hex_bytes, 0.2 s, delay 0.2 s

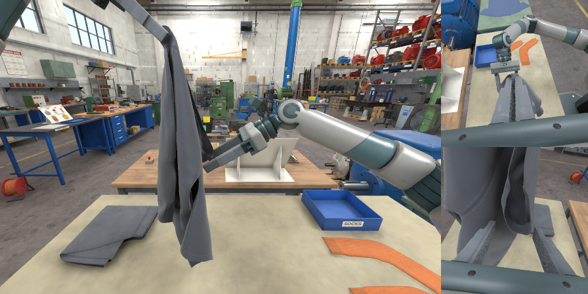R -33 208 469, -85 53 0, 0 0 100, 71. L -123 -103 423, 74 67 0, -1 0 -100, 4. Base. Head 0 19. Camera 607, 0 33 94, 100 0 0

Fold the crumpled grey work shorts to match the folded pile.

80080080080080080071D800800800800800800F2D800800800800800
